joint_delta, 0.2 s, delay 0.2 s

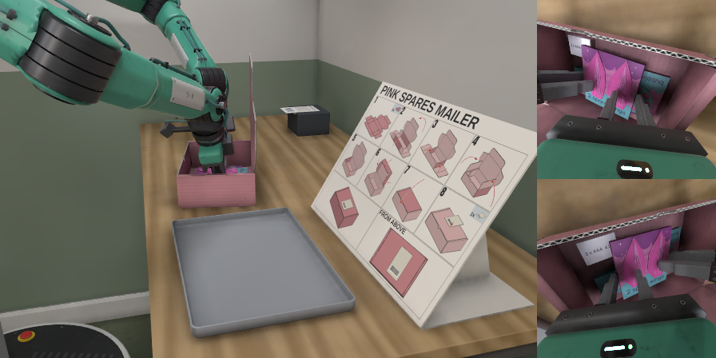R joints 62 14 -101 83 64 -46 72, 542 90 38, 10 40 -91, -9 92 39, 32. L joints 60 48 -100 99 66 -38 64, 534 188 37, 18 -38 -91, -8 91 -40, 32. Torso joints 788. Base. Camera 697 -945 436, -4 93 -36, 100 4 0

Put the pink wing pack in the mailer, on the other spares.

R498506503506500507498498 L499505502504506508493498 B500500500
